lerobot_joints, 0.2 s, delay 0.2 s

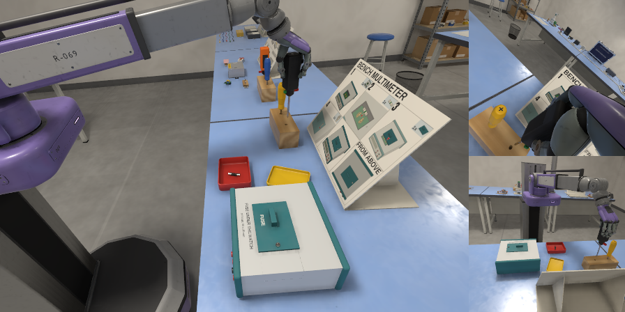R joints -7 96 184 -1 -60 7, 814 113 259, -2 6 -100, 100 3 -2, 36, tips 14 19 122, 21 69 123, 4 71 123, -13 63 119, -28 66 108. Torso joints 653. Camera 485 -587 517, 13 78 -61, 97 -22 -7
{"j1.pos": -7.1, "j2.pos": 95.9, "j3.pos": 184.1, "j4.pos": -0.6, "j5.pos": -59.8, "j6.pos": 6.6, "grip.pos": 39, "thumb_x.pos": 14.2, "thumb_y.pos": 19.1, "thumb_z.pos": 122.0, "index_x.pos": 21.3, "index_y.pos": 69.5, "index_z.pos": 122.9, "middle_x.pos": 3.9, "middle_y.pos": 70.7, "middle_z.pos": 123.1, "ring_x.pos": -13.2, "ring_y.pos": 63.3, "ring_z.pos": 118.9, "little_x.pos": -27.9, "little_y.pos": 65.8, "little_z.pos": 108.0, "t1.pos": 652.7}

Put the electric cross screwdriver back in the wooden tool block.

{"j1.pos": -7.5, "j2.pos": 95.2, "j3.pos": 184.3, "j4.pos": -1.1, "j5.pos": -59.6, "j6.pos": 7.0, "grip.pos": 22, "thumb_x.pos": 16.3, "thumb_y.pos": 57.1, "thumb_z.pos": 107.0, "index_x.pos": 20.2, "index_y.pos": 47.2, "index_z.pos": 116.5, "middle_x.pos": 3.8, "middle_y.pos": 58.4, "middle_z.pos": 118.9, "ring_x.pos": -11.8, "ring_y.pos": 56.7, "ring_z.pos": 116.9, "little_x.pos": -27.9, "little_y.pos": 65.7, "little_z.pos": 108.0, "t1.pos": 652.7}
